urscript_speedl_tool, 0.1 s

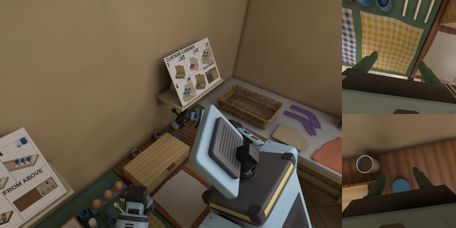R 15 1072 1096, -37 88 31, 63 -1 78, 73. L -130 992 435, 0 100 0, 67 0 75, 110. Base. Camera 1141, 0 65 76, 100 0 0

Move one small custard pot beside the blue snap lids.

speedl(in_tool([0.065, -0.008, 0.025, 0.00, 0.00, 0.00]), a=5) # right
rq_move(86) # right
speedl(in_tool([0.000, 0.000, 0.000, 0.00, 0.00, 0.00]), a=5) # left
rq_move(0) # left
set_base([0.000, 0.000, 0.00])
